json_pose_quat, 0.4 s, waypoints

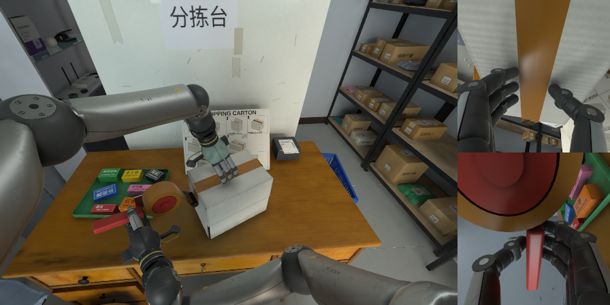R 518 202 192, 90 43 -2, -3 1 -100, 16, tips 0 -17 144, 23 19 147, 0 16 147, -23 14 145. L 621 -94 215, -1 -29 -96, 95 31 -10, 42, tips 0 30 145, 23 -29 147, 0 -30 146, -23 -30 146. Base. Head -11 40. Camera 135 -15 720, 75 -15 -65, -19 -98 0
{"right": {"position": [0.518, 0.202, 0.192], "rotation": [0.596, -0.600, 0.389, -0.365], "gripper": 0.016, "thumb": [0.000, -0.017, 0.144], "index": [0.023, 0.019, 0.147], "middle": [0.000, 0.016, 0.147], "ring": [-0.023, 0.014, 0.145]}, "left": {"position": [0.621, -0.094, 0.215], "rotation": [0.083, 0.574, 0.805, -0.123], "gripper": 0.042, "thumb": [0.000, 0.030, 0.145], "index": [0.023, -0.029, 0.147], "middle": [0.000, -0.030, 0.146], "ring": [-0.023, -0.030, 0.146]}, "base": [0.000, 0.000, 0.000], "head": [-0.192, 0.702]}

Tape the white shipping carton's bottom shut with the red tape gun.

{"right": {"position": [0.516, 0.212, 0.189], "rotation": [0.601, -0.593, 0.395, -0.362], "gripper": 0.001, "thumb": [0.000, 0.009, 0.132], "index": [0.023, -0.002, 0.139], "middle": [0.000, -0.003, 0.139], "ring": [-0.023, 0.000, 0.139]}, "left": {"position": [0.619, -0.093, 0.204], "rotation": [0.075, 0.573, 0.806, -0.129], "gripper": 0.052, "thumb": [0.000, 0.040, 0.146], "index": [0.023, -0.031, 0.147]}}
